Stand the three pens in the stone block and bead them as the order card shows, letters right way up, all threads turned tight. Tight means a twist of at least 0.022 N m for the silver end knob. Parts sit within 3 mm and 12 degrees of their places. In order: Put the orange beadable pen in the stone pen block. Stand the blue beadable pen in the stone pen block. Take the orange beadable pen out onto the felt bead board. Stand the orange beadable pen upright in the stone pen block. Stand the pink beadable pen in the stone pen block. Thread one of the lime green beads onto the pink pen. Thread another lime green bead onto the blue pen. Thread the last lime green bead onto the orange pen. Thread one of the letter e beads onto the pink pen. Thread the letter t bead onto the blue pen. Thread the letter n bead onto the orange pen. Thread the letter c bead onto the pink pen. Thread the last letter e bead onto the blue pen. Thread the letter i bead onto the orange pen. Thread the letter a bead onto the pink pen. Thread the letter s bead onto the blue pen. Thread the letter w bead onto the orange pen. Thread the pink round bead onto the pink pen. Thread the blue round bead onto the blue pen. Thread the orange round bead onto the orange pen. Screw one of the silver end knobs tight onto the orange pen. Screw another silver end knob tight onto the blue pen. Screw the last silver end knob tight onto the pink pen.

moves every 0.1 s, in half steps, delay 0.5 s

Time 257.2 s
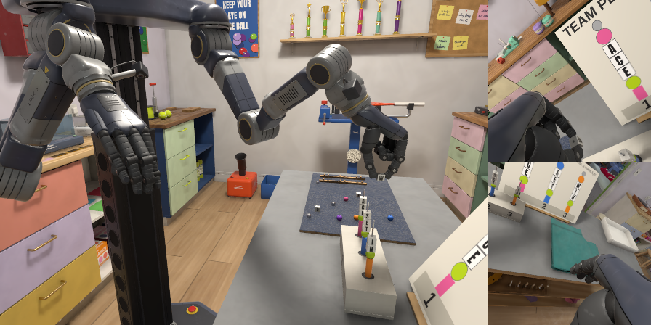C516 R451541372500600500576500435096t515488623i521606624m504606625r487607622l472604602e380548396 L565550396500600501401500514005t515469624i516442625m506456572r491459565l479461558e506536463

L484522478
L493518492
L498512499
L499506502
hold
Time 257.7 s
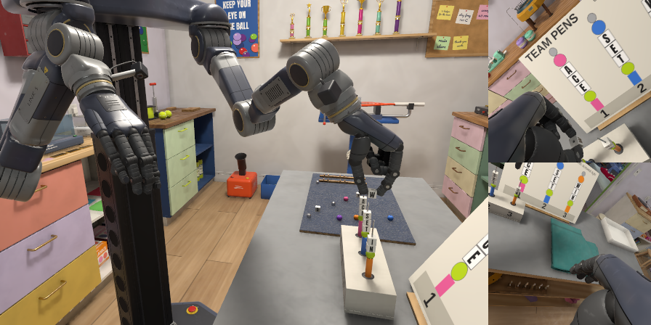C516 R451542372500600500576500435096t515488623i521606624m504606625r487607622l472604602e380548396 L553551376500600501403500523005t515469624i516442625m506456572r491459565l479461558e503528452

hold
hold
hold
hold
L502498505
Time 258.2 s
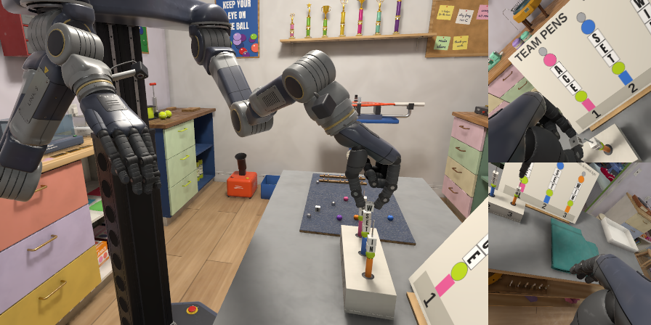C516 R451541372500600500576500435096t515488623i521606624m504606625r487607622l472604602e380548396 L551555373500600500403500524005t515469624i516442625m506456572r491459565l479461558e501528451

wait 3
L504504502
L505508498
L507510495
L507512495
L505514498
L504512500
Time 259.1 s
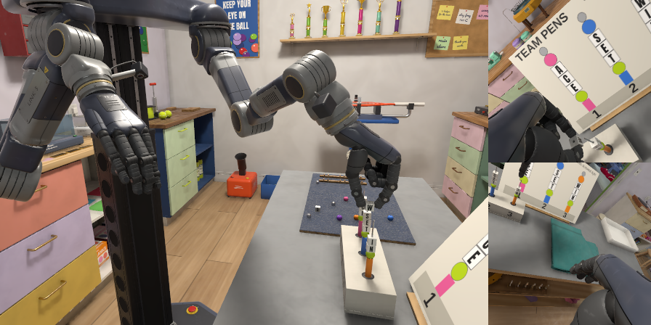C516 R451541372500600500576500435096t515488623i521606624m504606625r487607622l472604602e380548396 L552555373500600500403500524005t515469624i516442625m506456572r491459565l479461558e501528451

L502508501
L500506504
L498504504
hold
hold
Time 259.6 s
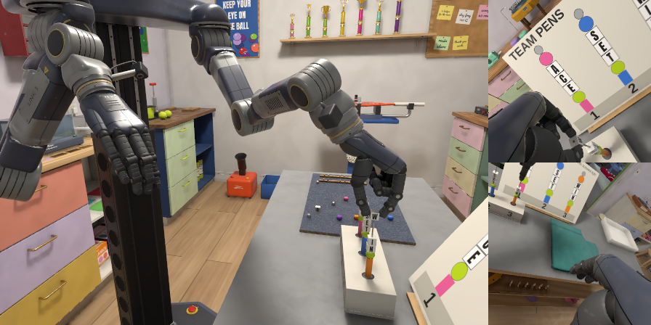C516 R451541372500600500576500435096t515488623i521606624m504606625r487607622l472604602e380548396 L554559372500600500403500524005t515469624i516442625m506456572r491459565l479461558e502527450

hold
L500504504
L500512504
L501518503
L499520502
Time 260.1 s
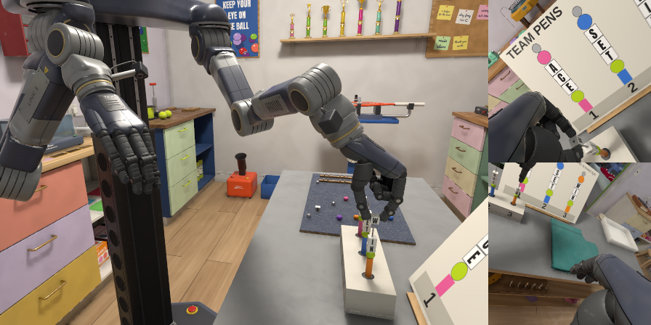C516 R451541372500600500576500435096t515488623i521606624m504606625r487607622l472604602e380548396 L554560371500600500403500524005t515469624i516442625m506456572r491459565l479461558e502528451

L498520504
L498518504
L501510503
L501506503
hold
L498502504
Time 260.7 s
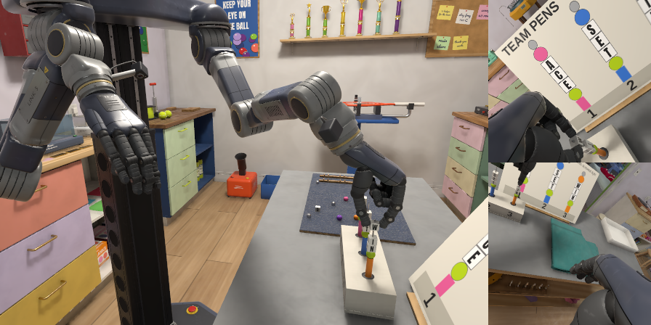C516 R451541372500600500576500435096t515488623i521606624m504606625r487607622l472604602e380548396 L554564372500600500403500524005t515469624i516442625m506456572r491459565l479461558e501529451

hold
hold
hold
hold
hold
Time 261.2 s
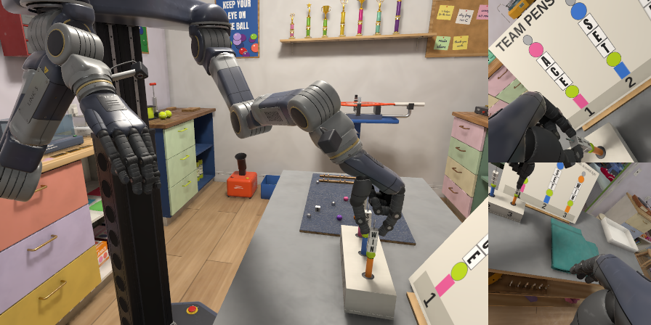C516 R451541372500600500576500435096t515488623i521606624m504606625r487607622l472604602e380548396 L554567372500600500403500524005t515469624i516442625m506456572r491459565l479461558e501529452

Lt499501500i499496501
Lt499511502i499484503
Lt499525502i498474502m500501501
Lt500538499i499468499r500500501l500500501
Li500475498m500500502
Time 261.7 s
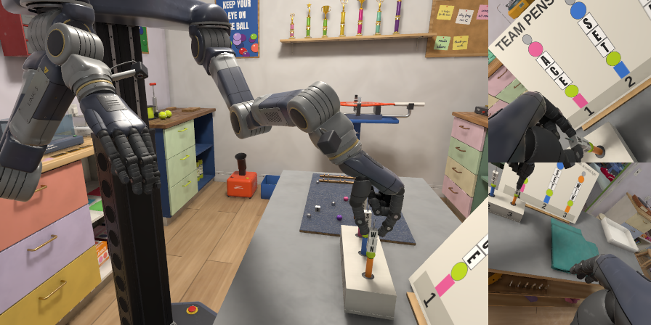C516 R451541372500600500576500435096t515488623i521606624m504606625r487607622l472604602e380548396 L554567372500600500403500524005t515468624i516442625m506456572r491459565l479461558e501529452

Lt501518497i501481497m500500501
Lt500508498i501489497
Lt500504499
hold
Lt500499500i500502500
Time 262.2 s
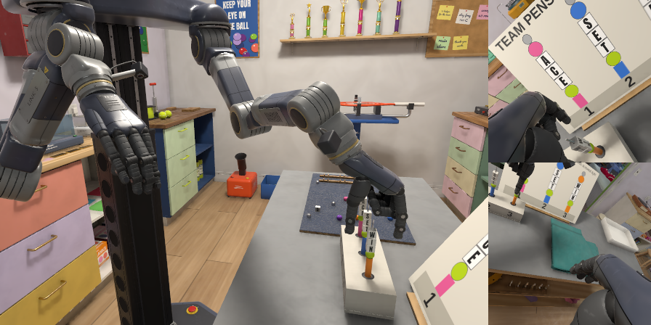C516 R451541372500600500576500435096t515488623i521606624m504606625r487607622l472604602e380548396 L554567372500600500403500524052t514500626i514409627m506457573r491459565l478461559e501529452

L501486503t500490501i500510500
L501472503t500485501i500510500
L502454513t500486498i500507498
L504440527t500489492i500510487
L511444557t501487483i501512482
L518464586i501510486e514536546
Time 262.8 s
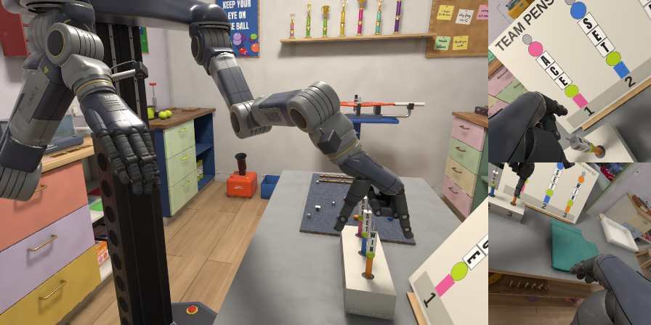C516 R451541372500600500576500435096t515488623i521606624m504606625r487607622l472604602e380548396 L554567372500600500403500524069t515512623i515400625m506457574r491459566l478461559e501529452

L522486604502498501500t500489491i501509494
L522498609t500490497i501510499
L522506609500498500500t501490499i501505500
L522512609t501498500i501505500
L520516608502498501500t500501500
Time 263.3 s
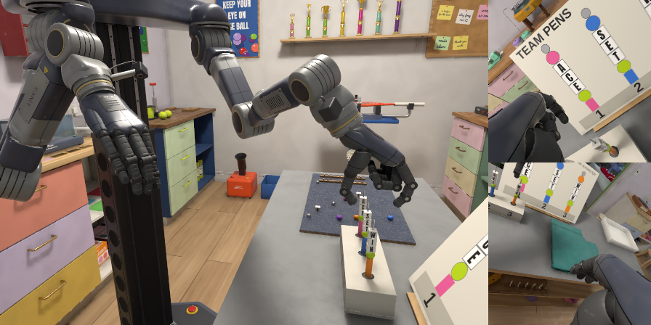C516 R451542372500600500576500435096t515488623i521606624m504606625r487607622l472604602e380548396 L555555377500600500403500524036t516489616i515420614m506457574r491459566l478461559e502531454

L521518606t500502500i500502500
L521524606502498501500t500497500
L522528604t500500499i500501500
L521532601500498500500t500500499i500500499
L520536601500498500500t500500499i500501500
